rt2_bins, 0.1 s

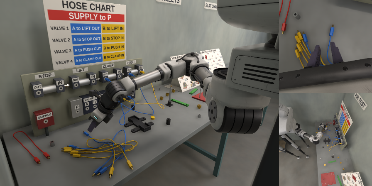R 734 161 75, 48 25 -84, 49 -87 2, 27. Base. Camera 100 467 504, 69 -63 -36, -67 -74 2

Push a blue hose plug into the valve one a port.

0 132 128 125 132 119 110 191 128 128 128
